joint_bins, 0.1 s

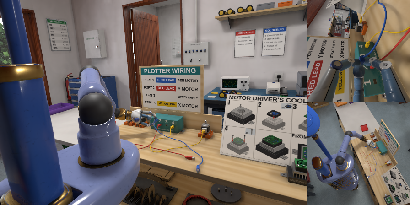R joints -52 69 -22 85 -65 67 -9, 605 102 101, 54 -81 -20, 24 39 -89, 13, tips 0 -4 140, 11 15 144, 18 -10 95. Torso joints 579. Base. Camera -373 -489 485, 83 51 -24, 51 -86 -6

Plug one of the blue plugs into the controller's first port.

125 136 129 119 131 136 129 0 128 128 128 128 128 128 128 128 128 128 128 128 128
